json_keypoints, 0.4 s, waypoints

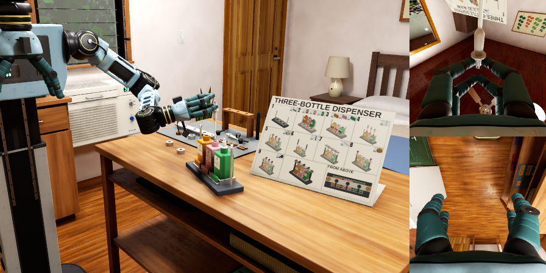R 555 -125 383, 0 0 -100, 0 100 0, 112, tips 19 -66 131, 19 66 131, -19 66 131, -19 -66 131. L 510 463 277, 52 81 27, -84 54 -1, 7, tips 19 12 131, 19 -10 129, -19 -6 130, -19 5 130. Base. Camera 1396 -375 548, -70 64 -31, 67 74 1
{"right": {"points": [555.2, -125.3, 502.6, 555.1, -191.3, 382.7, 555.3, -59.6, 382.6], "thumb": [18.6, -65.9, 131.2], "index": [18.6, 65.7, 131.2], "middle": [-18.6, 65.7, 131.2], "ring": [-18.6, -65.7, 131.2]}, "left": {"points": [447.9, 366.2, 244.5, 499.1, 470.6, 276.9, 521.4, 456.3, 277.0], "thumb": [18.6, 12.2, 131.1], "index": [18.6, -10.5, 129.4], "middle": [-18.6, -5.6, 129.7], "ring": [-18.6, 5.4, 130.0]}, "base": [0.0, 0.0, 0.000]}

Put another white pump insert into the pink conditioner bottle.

{"right": {"points": [555.5, -125.3, 502.5, 555.3, -191.3, 382.5, 555.5, -59.6, 382.4]}, "left": {"points": [448.3, 366.1, 234.5, 502.1, 468.7, 267.3, 518.9, 457.8, 267.4], "thumb": [18.6, 2.1, 127.0], "index": [18.6, 4.0, 122.7], "middle": [-18.6, 7.0, 123.4], "ring": [-18.6, -7.2, 123.7]}, "base": [-0.1, -0.2, 0.000]}
